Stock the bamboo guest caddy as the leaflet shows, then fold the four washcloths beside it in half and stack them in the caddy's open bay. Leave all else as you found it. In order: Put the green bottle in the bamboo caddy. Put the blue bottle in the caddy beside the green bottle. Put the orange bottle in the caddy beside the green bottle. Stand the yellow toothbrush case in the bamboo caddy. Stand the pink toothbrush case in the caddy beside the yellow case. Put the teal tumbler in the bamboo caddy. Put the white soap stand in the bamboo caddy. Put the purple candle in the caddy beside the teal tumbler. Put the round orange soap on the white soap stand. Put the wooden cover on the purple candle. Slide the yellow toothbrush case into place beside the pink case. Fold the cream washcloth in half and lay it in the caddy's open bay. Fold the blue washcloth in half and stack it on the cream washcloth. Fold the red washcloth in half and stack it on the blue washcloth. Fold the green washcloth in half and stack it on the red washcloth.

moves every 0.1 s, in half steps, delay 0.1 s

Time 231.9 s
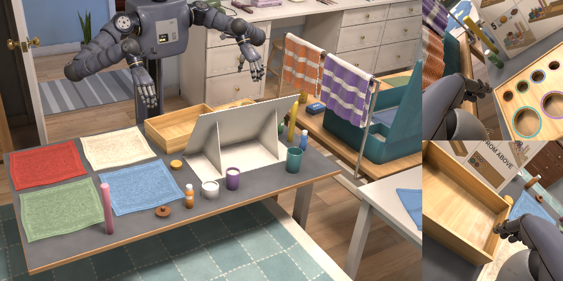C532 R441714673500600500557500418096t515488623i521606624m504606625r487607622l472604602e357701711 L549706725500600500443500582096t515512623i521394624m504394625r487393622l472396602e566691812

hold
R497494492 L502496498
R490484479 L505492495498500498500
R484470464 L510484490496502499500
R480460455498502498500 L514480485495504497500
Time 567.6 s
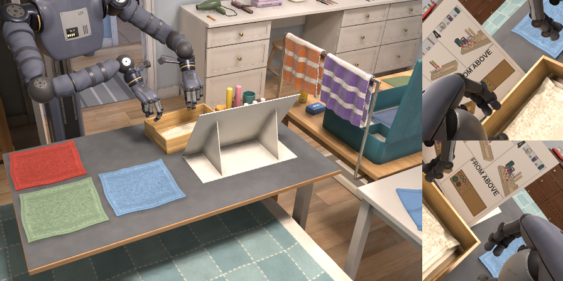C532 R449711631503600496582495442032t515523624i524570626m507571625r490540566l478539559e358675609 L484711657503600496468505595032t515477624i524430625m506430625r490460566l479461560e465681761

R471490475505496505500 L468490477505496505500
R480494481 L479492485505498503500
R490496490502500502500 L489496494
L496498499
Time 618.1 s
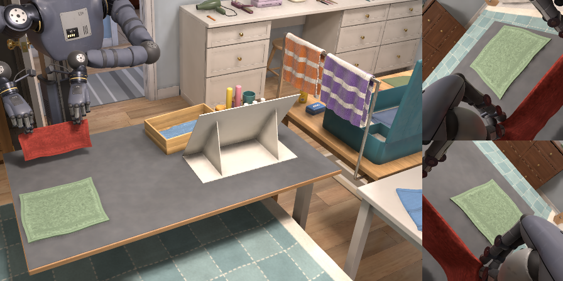C532 R347707594500600500570500429000t516533624i523548625m506544624r490543556l478542551e258620617 L385706613500600500485500599000t515464625i525450626m508448626r490457556l478458551e443668688

R569472521500498500500 L569474525
R567474523 L567474525500498500500
R567476525500498500500 L568476529500496500500
R568478529500496500500 L567480535
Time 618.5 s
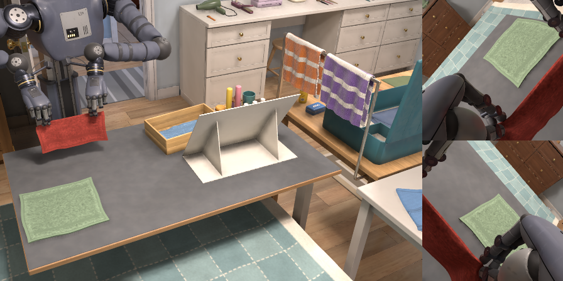C532 R362701599500600500571500430000t516533624i523548625m506544624r490543556l478542551e264633608 L400701618500600499484501599000t515464625i525450626m508448626r490457556l478458551e453667697

R567482533 L568482539502498500500
R566486539500496500500 L567486545502498500500e546486557
R566488543 L565488548500498500500e545486563
R567490545 L565490550500496500500e542490568
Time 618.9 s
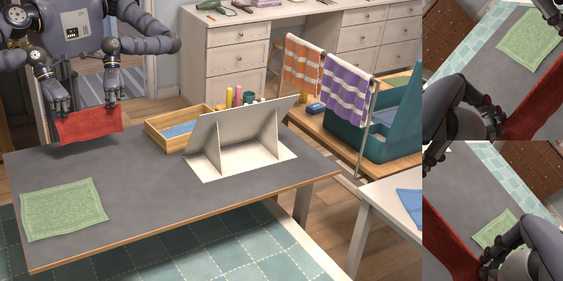C532 R377697606501600500573500432000t516533624i524548625m506544624r490543556l478542551e279650599 L415697627500600500482500598000t514464625i525450626m508448626r490457556l478458551e464665708

R565490546498498500500 L565492550e536490567
R565490546500496500500 L565490550502498500500
R564490544500496500500 L565490550500498500500
R563490546e605528494 L562492550500498500500
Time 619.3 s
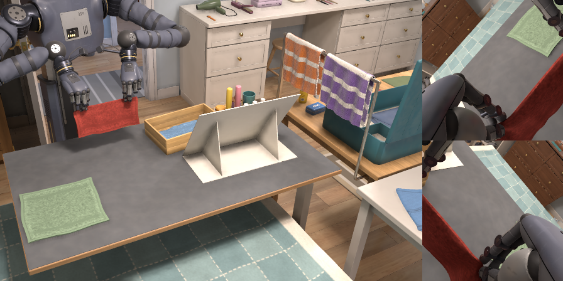C532 R392695617501600500574500433000t516533624i524548625m506544624r490543556l478542551e301663594 L429695638500600500479500598000t514464625i525450626m508448626r490457556l478458551e472662723

R562492550500498500500 L558494555502498500500
R554494554498496500500 L555494557500496500500
R546498557 L547498561
R543500560498498500500 L542500564500498500500
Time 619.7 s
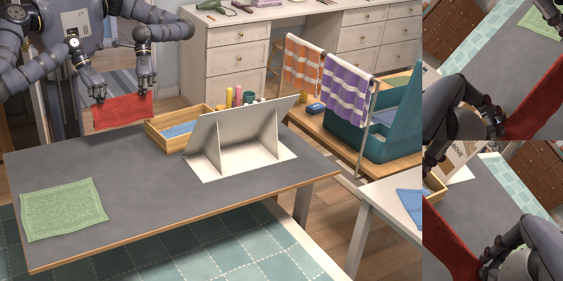C532 R405693628500600499576499435000t516533624i524548625m506544624r490543556l478542551e323669595 L442693650500600499477501597000t514464625i525450626m508448626r490457556l478458551e477660741

R541500562498496498500 L538500566500498500500
R540500564e581502522 L538500568500498498500
R540500566500498500500e582480514 L538500568498498498500
R540500564500498500500e582464514 L538500566498498500500
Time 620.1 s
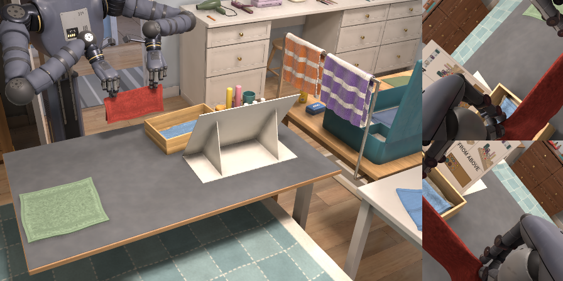C532 R414693642501600498577498436000t516533624i524548625m506544624r490543556l478542551e342672599 L450693665501600499475502597000t514464625i525450626m508448626r490457556l478458551e477657760

R540502564500496498500e578458517 L538502566500496500500
R540502564e579454523 L538502566
R539502562500498500500e578452527 L538502565500498500500
R541506558500498500500e570450528 L539504560498498498500
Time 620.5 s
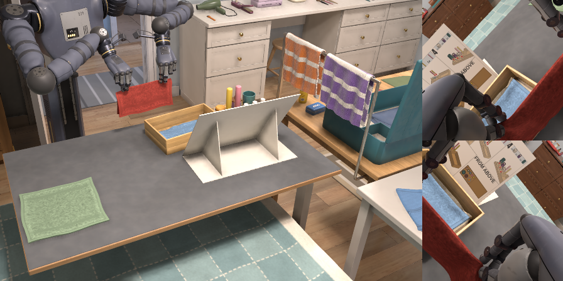C532 R423693656502600498578497438000t516533624i523548625m506544624r490543556l478542551e361664604 L459693680502600498473502596000t514464625i525450626m508448626r490457556l478458551e474650780

R540510554500498498500e562450530 L540508556
R539512548500498498500e554460533 L539512548
R537516540e545480537 L538514542
R537518538500500500500 L539516540
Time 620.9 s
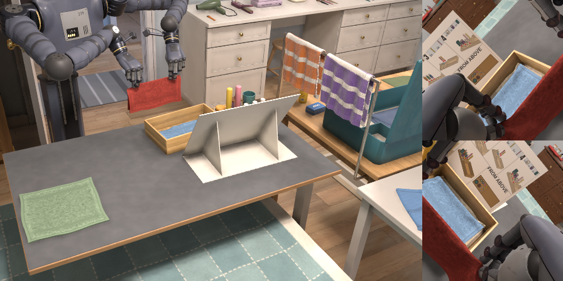C532 R432695668502600496579496439000t516533624i523548625m506544624r490543556l478542551e375654611 L467695691502600497473504596000t514464625i525450626m508448626r490457556l478458551e467643795

R537520538 L539518538498500500500
R537522536 L537520538
R534524535500500498500e521524537 L535522537500498498500
R526530524e513526530 L527526526500500498500
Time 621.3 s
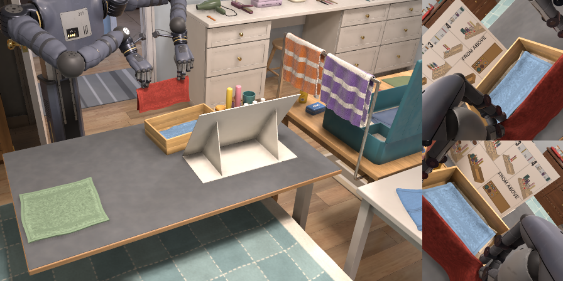C532 R440699676502600496579495439000t516533624i523548625m506544624r490543556l478542551e383655620 L476700700502600496473504596000t514464625i525450626m508448626r490457556l478458551e462637803

R517536513500500498500 L517534515498500498500
R511536502 L511536504
R504534497500498498500e490528504 L506532499
R501528496e486534502 L502524498
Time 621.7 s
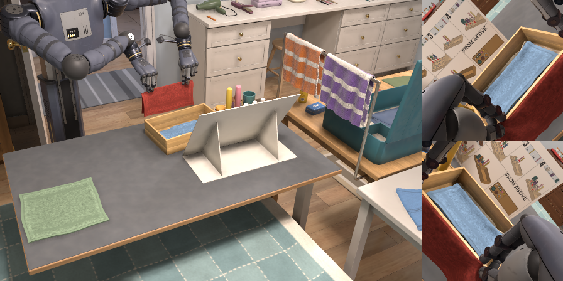C532 R444706679504600494579494439000t516533624i523548625m506544624r490543556l478542551e385659625 L479707703503600495472506596000t514464625i525450626m508448626r490457556l478458551e461636804

R499520496e489530504 L500516498500500498500
R500510498 L500508500
hold
hold
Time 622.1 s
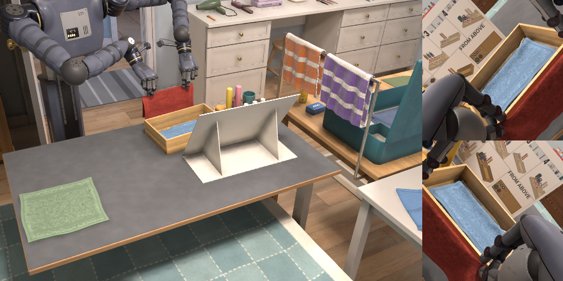C532 R444710679504600495579494439000t516533624i523548625m506544624r490543556l478542551e383665625 L480710702504600495472506596000t514464625i525450626m508448626r490457556l478458551e461638803

L500500500
hold
hold
hold
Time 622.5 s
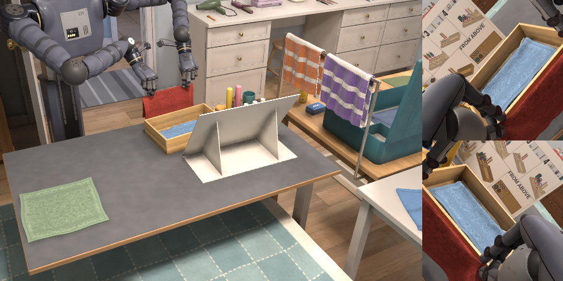C532 R444710678504600495579493439000t516533624i523548625m506544624r490543556l478542551e383665625 L480710702504600495472506596000t514464625i525450626m508448626r490457556l478458551e461638803

hold
hold
hold
hold
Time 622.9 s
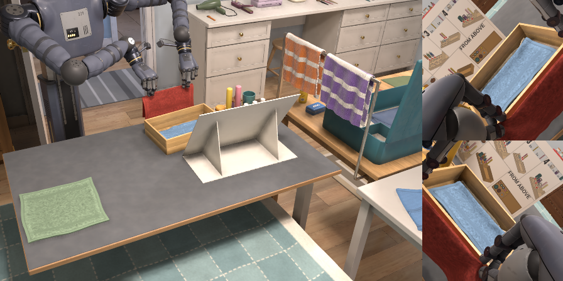C532 R444710678504600495579493439000t516533624i523548625m506544624r490543556l478542551e383665625 L480710702504600495472506596000t514464625i525450626m508448626r490457556l478458551e461638803

hold
hold
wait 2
R500502498
R505504491498500498500 L505502493498500500500
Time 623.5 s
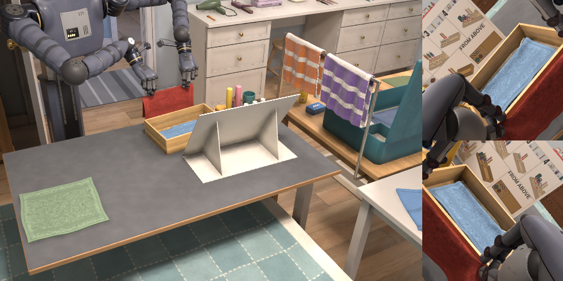C532 R444710678504600495579493439000t516533624i523548625m506544624r490543556l478542551e383665625 L480710702504600495472506596000t514464625i525450626m508448626r490457556l478458551e461638803

R509506484 L511506484496500499500
R516510475496500499500e491512495 L516510475495500497500
R521512468495500497500e485522496 L521512470495500497500
R522514464495500495500e486514492 L522514466495500497500
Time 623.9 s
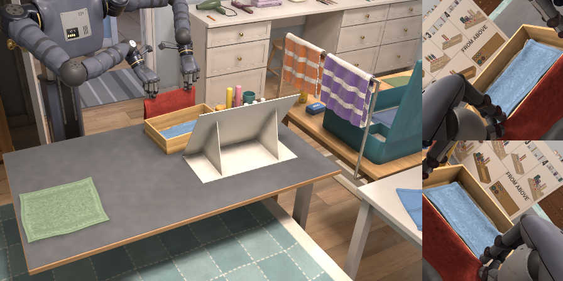C532 R447712674505600492579491439000t516533624i523548625m506544624r490543556l478542551e382666625 L482712698505600492472509596000t514464625i525450626m508448626r490457556l478458551e463640801

R524516461493500495500e490506492 L524514463495500495500
R524516461493500495500e489512494 L526516461493500495500
R524516463493500495500e483522497 L526516463493500495500
R524518463493500495500 L524518465493500495500
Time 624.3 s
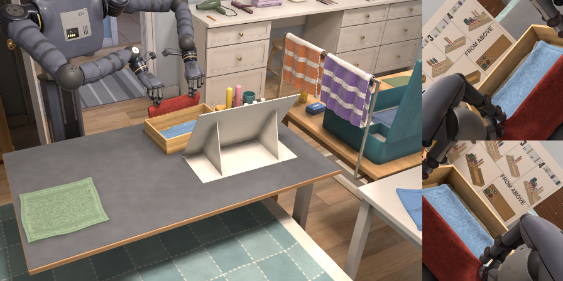C532 R453715666509599487578485440000t516533624i524548625m506544624r490543556l478542551e379669623 L488715690508599487473514595000t514464625i525450626m508448626r490457556l478458551e467646795

R522520466493500495500 L522520466493500493500
R521522468493500493500 L521520468491500493500
R519524468491500493500 L521522470491500493500
R519524468491500493500 L521522470491500493500
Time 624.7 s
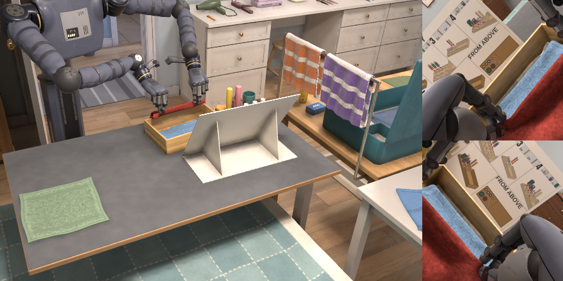C532 R458719658512598482578479441000t516533624i524548625m506544624r490543556l478542551e377671622 L493720682512598482473521594000t514464625i525450626m508448626r490457556l478458551e469652789

R519524468491500493500 L519524470491500493500e506522477
R519524468491500493500 L519524470491500493500
R519524470493500493500 L521522470493500493500
R518522473493500495500e502500502 L518522475493500495500
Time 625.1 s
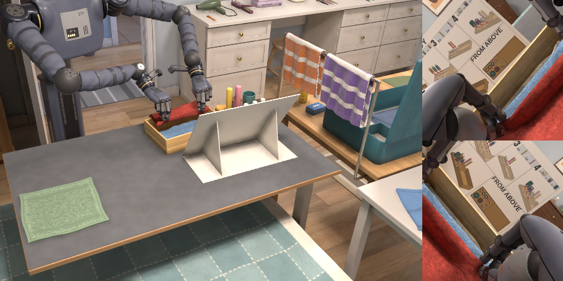C532 R463725651517595475576471442000t516533624i524548625m506544624r490543556l478542551e376673623 L498725675517595475475528592000t514464625i525450626m508448626r490457556l478458551e470658784

R516520475493500495500 L516518475493500495500
R516516477493500495500 L518516477493500495500
R516518475493500495500 L516518477493500495500
R514516477 L515516479
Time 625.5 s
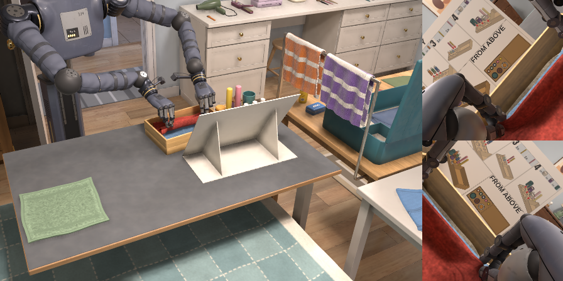C532 R467729645520593470575466444000t516533624i524548625m506544624r490543556l478542551e377673623 L502729669520593470476534591000t514464625i525450626m508448626r490457556l478458551e470663779

R511512482 L513512481
R510510486 L511508484500500498500
R508510488 L508510488
R505506491e493514505 L507506493
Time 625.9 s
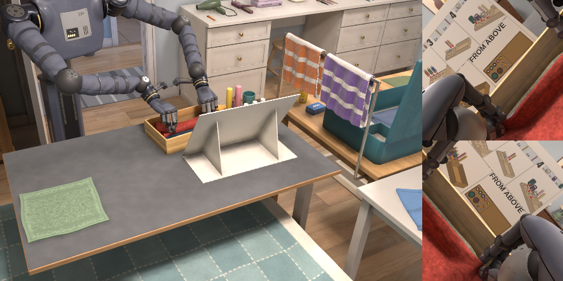C532 R469732641521593469575465444000t516533624i524548625m506544624r490543556l478542551e377674624 L505732665521593469476535591000t514464625i525450626m508448626r490457556l478458551e471667774

R503504493e491518506 L505504493
hold
hold
hold
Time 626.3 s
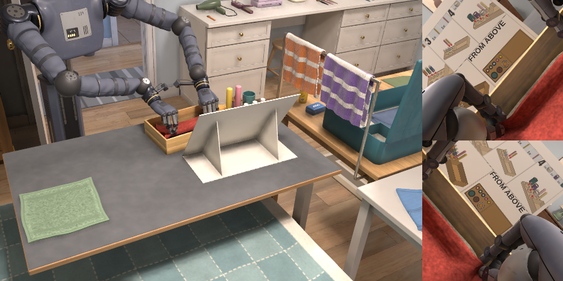C532 R470733640521593469575465444000t516533624i524548625m506544624r490543556l478542551e376676625 L505733664521593469476535591000t514464625i525450626m508448626r490457556l478458551e471667772

hold
R500500498498500498500 L500498500498500498500
R501498496
R503498493495500497500 L498500500496500499500
R505498493493500495500e495512505 L498500500493500497500
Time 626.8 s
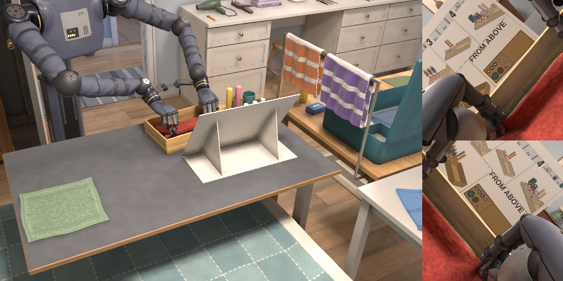C532 R470733640521592468575464444000t516533624i524548625m506544624r490543556l478542551e376676625 L505733664522592468477536590000t514464625i525450626m508448626r490457556l478458551e470668773

R505500493493500497500 L500500500493500495500
R505500491495500497500e493514507 L500498500495500495500
R505498491495500495500e491516508 L498498500495500495500
R503500491493500495500e493514507 L498500500493500497500
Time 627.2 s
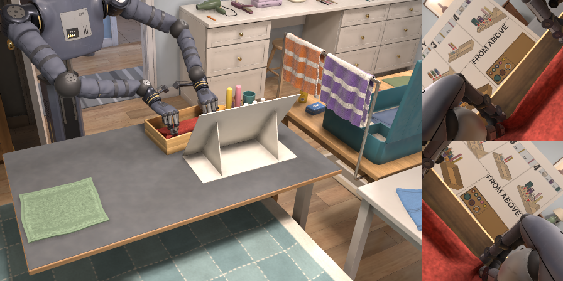C532 R472732638524590464574459446000t516533624i524548625m506544624r490543556l478542551e375679626 L505732664524590464478541588000t514464625i525450626m508448626r490457556l478458551e468671774

R503500493e495512507 L500500500495500497500
R502500498498500498500i495484492m499493496e495512507
hold
hold
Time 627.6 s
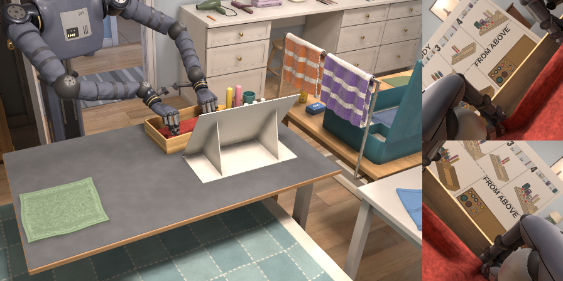C532 R472732637526588461573456447000t515537623i524549625m505539621r490543556l478542551e373682628 L505732664526589462479544587000t514464625i525450626m508448626r490457556l478458551e466674775

Rt503525489 Lt505466484
R498498500t502518493i498491496m500501499r500499502l500499501 L500498500t503475489i496509496m498510493r500501502l500501501
R498498502t501503499i501505500m501514503r500499504l500499503 Lt502494496i498496499m499496497r500501504l501502505
R498496502t500492502i500514501m502526506r500496507l501497506 L498496502t501508499i500486500m499487499r500502508l501503506
R496496503t499489502i500515500m501520504r500498508l501498507 Lt501511500i500486500m499486500l501502507
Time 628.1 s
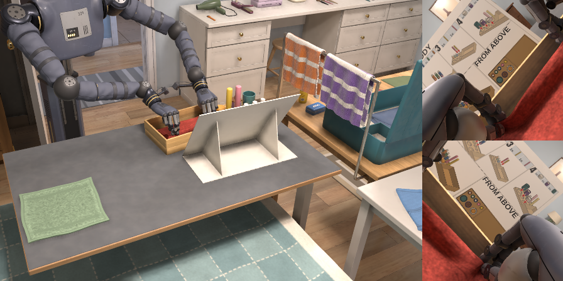C532 R472732637526588461572455447000t515538623i524551626m505543622r490542558l478541552e373682628 L505732664526589462479544587001t514463624i524447626m508446625r490458558l478459552e466674775

R496498503i499513499m500514501 Lt501513501i499486499m499488501
Rt500495500i500506499 L500498500t500506500i499495499m499496500r500500502
Rt500499500i500501500l500500501 Lt500501500r500500502
Rr500500501 Li500501500m500502500
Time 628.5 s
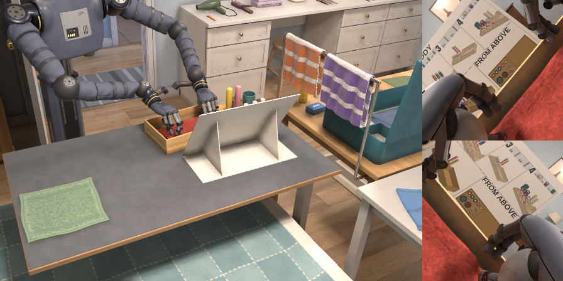C532 R472732637526588461572455448023t515528625i523566625m506564625r490540565l479539559e373682628 L505732664526589462479544587027t515474624i523432625m506432625r490459564l479461559e466673776

hold
Rt500501500
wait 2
R498494502t500495500i500505500m500505500 L500494498t500504500i500497500m500496500
R499486504502500502500 L500488498502500502500
R497480505505500505500 L500480500505500505500t500503500
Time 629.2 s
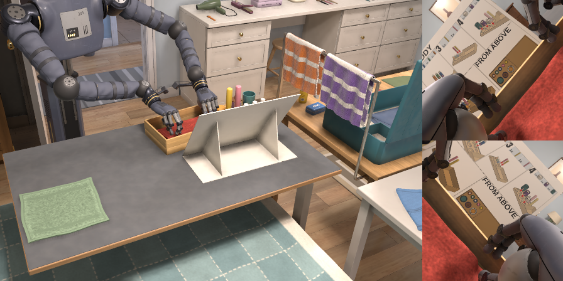C532 R472731638526588461573455448023t515528625i524566625m506566625r490540566l479539559e373682628 L505731664526589462479544587026t515474624i523433625m506433625r490460566l479461559e467673776

R495478507507500505500 L500474500507500505500
R493474507509500505500 L498472500509500505500
R491472506509500507500 L496470501509500507500
R487466504512500508500 L491464497514500510500
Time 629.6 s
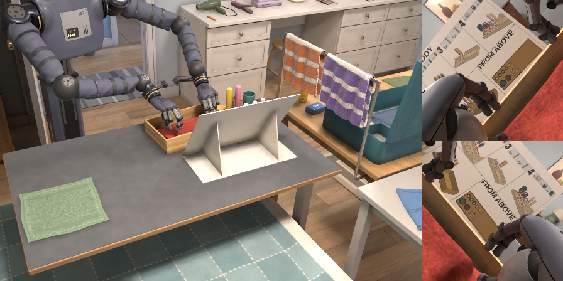C532 R471726639523591466574461445032t515523625i524570625m506570625r490540566l479539559e373680626 L505726664523591466477539589032t515477624i523430625m506430625r490460566l479461559e470666775

R482462501516500509500 L483462495519500513500
R475460496520500513500 L475458494521500515500
R468458491523500516500e488478466 L466458492523500514500
R463462488521500515500e483478462 L459464487520500513500e514474475
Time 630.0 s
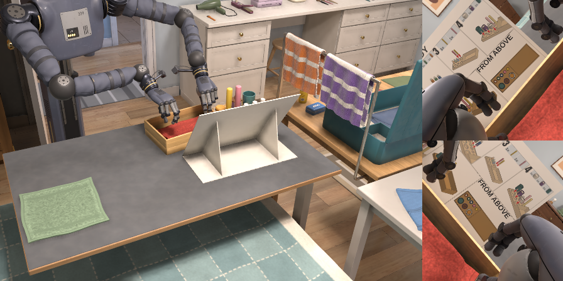C532 R466719640516596477576473441032t515523625i524570625m506570625r490540566l479539559e371678621 L502718664515596478474525593032t515477624i523430625m506430625r490460566l479461559e474657773

R456470481519500513500 L454474480516500511500
R447482473514500510500 L448484470512500508500
R441492466509500507500 L441492464509502507500
R437498462507500505500 L437496462507502505500
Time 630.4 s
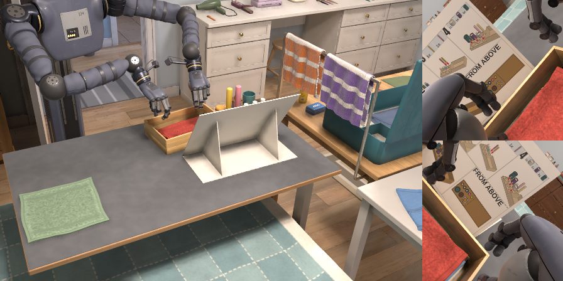C532 R456712636507599490578488439032t515523625i524570625m506570625r490540566l479539559e365675613 L491712660507599490472511595032t515477624i523430625m506430625r490460566l479461559e477654767

R436498460505500505500 L439496462507500505500
R437498462507500505500e441492464 L439496464507500505500
R439498464507500505500 L441496464505500503500
R446498467507500505500 L446498467505500503500
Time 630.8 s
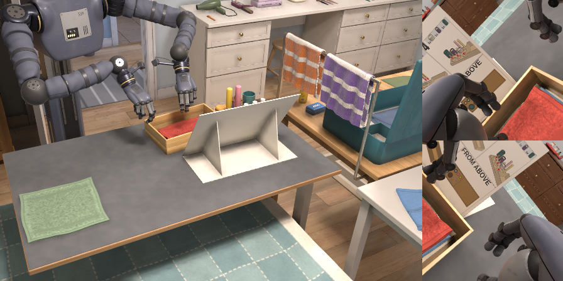C532 R442712628504600495579494439032t515523625i524570625m506570625r490540566l479539559e351675604 L477712652503600496473505596032t515477624i523430625m506430625r490460566l479461559e478657757

R450498472505500505500 L452498472505500503500
R464498478503500504500 L464498478505500503500
R475498486502500502500 L475498486
R489500494502500502500 L489500494
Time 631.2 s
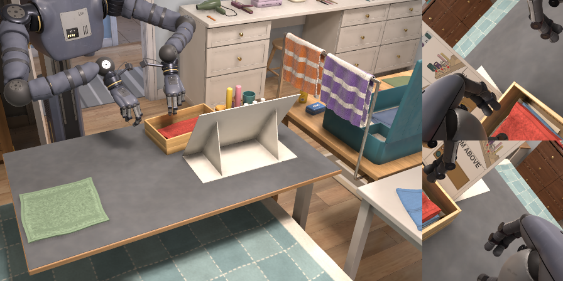C532 R431711622501600499579499438032t515523625i524570625m506570625r490540566l479539559e340674599 L467711646500600499473501596032t515477624i523430625m506430625r490460566l479461559e477659748

R498500498
R500500500
hold
B500500499
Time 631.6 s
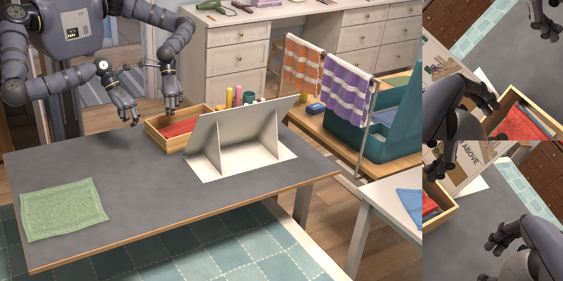C532 R430711621500600500579500438032t515523625i524570625m506570625r490540566l479539559e338674599 L465711645500600500473500596032t515477624i523430625m506430625r490460566l479461559e477660747

B500500492
B500500479
L498500498 B500500463
R497500496 B500500450
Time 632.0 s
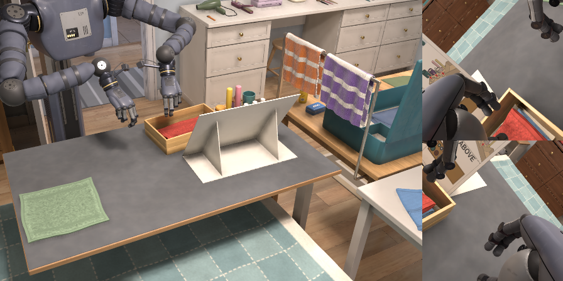C532 R427711619500600500577500436032t515523625i524570625m506570625r490540566l479539559e335674599 L463711642500600500475500597032t515477624i523430625m506430625r490460566l479461559e478660744

R495500497 B500500440
R496500499 L497498496 B500500433
R498500500 L498498498 B500500430
B500500431
